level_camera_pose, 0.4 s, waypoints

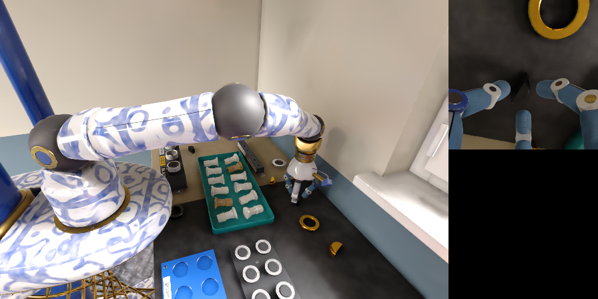R 232 534 562, 0 100 0, -100 0 -1, 33, tips 0 -25 147, 21 12 146, -21 13 147. Base. Camera 1354, -1 53 85, 100 3 0
R558634391500600500400500499033t500500500i500500500m500500500 B500500500

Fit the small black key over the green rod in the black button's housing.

R558636391501600500400501499034
